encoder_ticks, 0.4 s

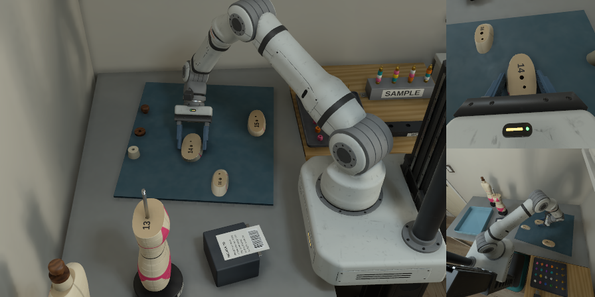R joints 50 61 87 32 71 24, 458 -304 24, 7 71 -70, 99 -11 0, 66. Torso joints 538. Base. Camera 404 871 1153, -2 -72 -70, -100 4 0
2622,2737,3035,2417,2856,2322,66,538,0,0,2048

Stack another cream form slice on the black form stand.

2617,2692,3060,2412,2873,2333,61,538,0,0,2048
